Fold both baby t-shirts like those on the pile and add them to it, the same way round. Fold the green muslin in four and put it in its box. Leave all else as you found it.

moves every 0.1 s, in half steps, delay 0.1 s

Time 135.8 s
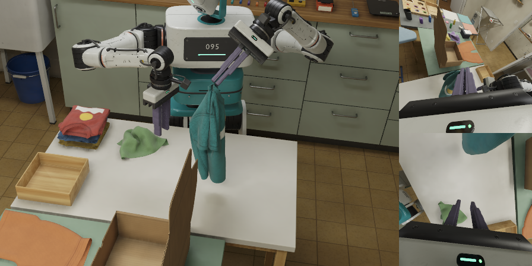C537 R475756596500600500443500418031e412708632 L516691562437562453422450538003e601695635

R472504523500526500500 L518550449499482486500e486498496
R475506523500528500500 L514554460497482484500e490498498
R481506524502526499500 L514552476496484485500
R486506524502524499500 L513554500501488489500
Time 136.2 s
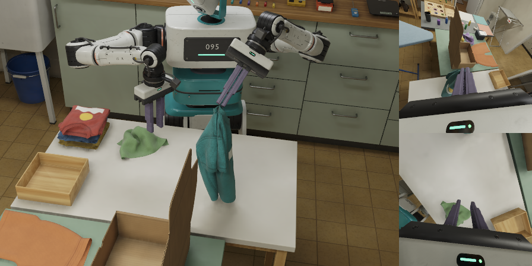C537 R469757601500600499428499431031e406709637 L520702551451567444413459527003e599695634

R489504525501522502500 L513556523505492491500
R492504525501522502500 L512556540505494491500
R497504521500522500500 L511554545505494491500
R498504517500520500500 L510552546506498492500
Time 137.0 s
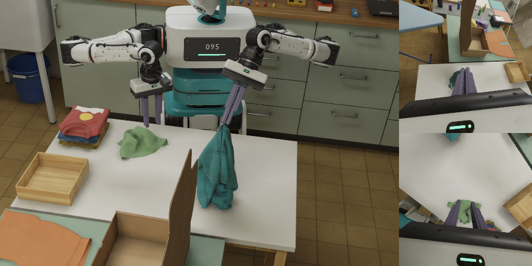C537 R467759610500600499410500457031e401709641 L525725565465575444406470518003e610701636

R502502509502516499500 L511548545508500494500
R501502507500516500500 L510548546508500494500
R501502507500514500500e498492504 L510548546508500494500
R501502507500514500500 L507548546508500494500
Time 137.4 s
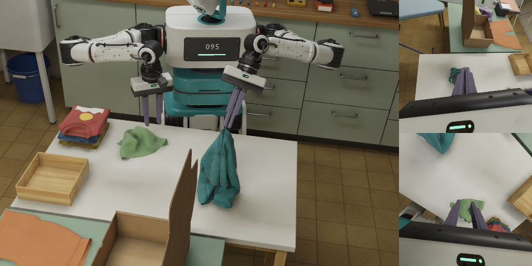C537 R467760612500600500405500468031e400709642 L527736575469579447405474516003e614704638

R501502507500514500500 L507548546508500494500
R502504506500514500500 L507548546508500494500
R501502504500514500500 L507548546508502494500e509506505
R501502504500514500500 L508550545508502494500e511504507
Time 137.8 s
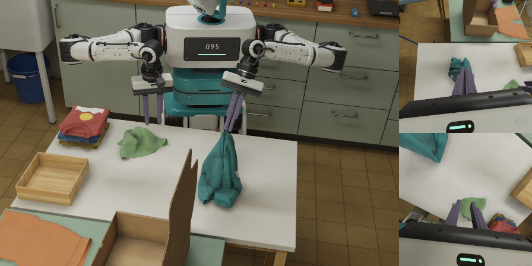C537 R468760614500600500402500478031e400708643 L529746585473583451404477515003e617707639

R501502504500514500500 L507550546508502494500
R501504504501514502500 L507550546508502494500
R501504504501514502500 L507548546508500494500
R501502504500514500500 L507548546508500494500
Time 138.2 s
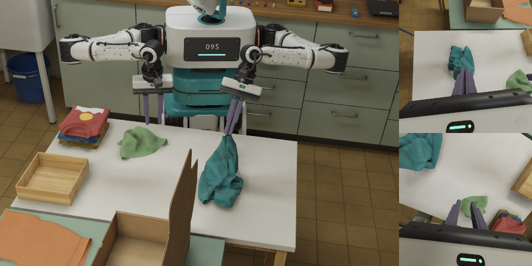C537 R468761614500600500401500489031e400708643 L530757595476587456403481515003e619709640

R499500506500514500500 L507548546508502494500
R499500506500512500500 L507548546506502495500
R501500504500512500500 L507548546506502495500
R501500504500512500500 L507548546508504494500
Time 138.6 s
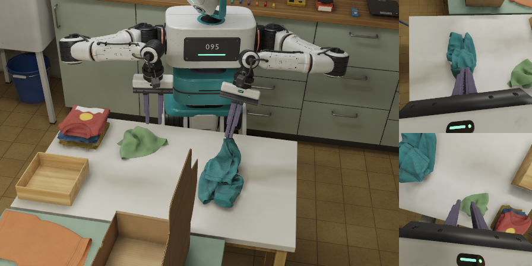C537 R468761616500600500400500499031e400708643 L532768605479590461402484515003e620713640

R501500504500510500500 L507548546508504494500
R499500506500510500500 L508548548508502494500
R499500506500512500500 L507546546508502494500
R501500504500512500500 L507544546508502494500e493510495
